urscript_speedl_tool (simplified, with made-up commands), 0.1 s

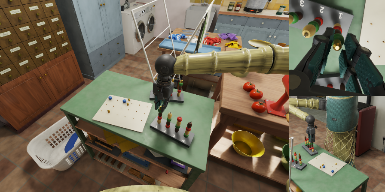R 85 512 484, 0 100 0, -84 0 54, 20. Base. Head 0 43. Camera 680, 0 68 74, 100 0 0

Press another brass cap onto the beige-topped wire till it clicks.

speedl(in_tool([0.001, 0.005, -0.079, 0.00, 0.00, 0.09]), a=5)
rq_move(202)
set_base([0.000, 0.000, 0.00])
set_head([0.00, 0.00])
